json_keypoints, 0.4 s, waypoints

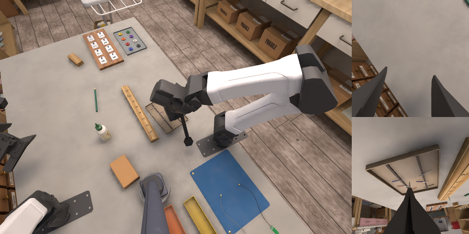R 217 -161 48, 60 7 -79, -11 99 0, 0. L 320 315 129, 54 -6 -84, -67 -64 -38, 75. Camera -100 -28 628, 45 -21 -87, -42 -91 0
{"right": {"points": [144.3, -168.6, 143.1, 217.9, -170.8, 47.8, 215.7, -150.6, 47.9]}, "left": {"points": [255.8, 322.6, 229.8, 288.8, 284.2, 111.1, 352.1, 345.3, 147.0]}}

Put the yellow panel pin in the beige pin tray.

{"right": {"points": [148.6, -160.9, 137.4, 218.7, -167.8, 39.8, 216.5, -147.9, 38.8]}, "left": {"points": [255.8, 322.5, 229.7, 288.8, 284.2, 110.9, 352.1, 345.3, 146.8]}}
